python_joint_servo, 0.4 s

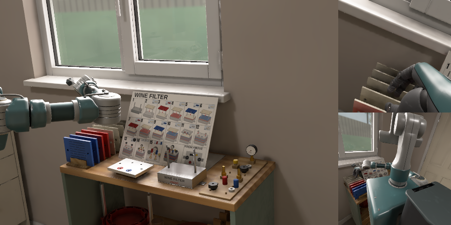R joints 84 14 -85 96 49 -60 76, 559 195 180, 2 33 -94, 93 33 13, 16, tips 15 31 124, 24 62 126, 6 62 125, -10 40 66, -21 39 60. Torso joints 623. Base. Camera -225 -1524 701, 54 80 -27, 82 -57 -7
arm.servo_j([1.460, 0.248, -1.492, 1.676, 0.850, -1.044, 1.322])
arm.gripper.move(0.016)
arm.move_thumb(0.015, 0.031, 0.124)
arm.move_index(0.024, 0.062, 0.126)
arm.move_middle(0.006, 0.062, 0.125)
arm.move_ring(-0.010, 0.040, 0.066)
arm.move_little(-0.021, 0.039, 0.060)
torso.move(0.623)
base.move(0.000, 0.000, 0.000)

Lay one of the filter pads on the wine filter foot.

arm.servo_j([1.472, 0.224, -1.507, 1.668, 0.840, -1.041, 1.328])
arm.move_index(0.023, 0.062, 0.125)
arm.move_ring(-0.010, 0.041, 0.066)
arm.move_little(-0.020, 0.039, 0.060)
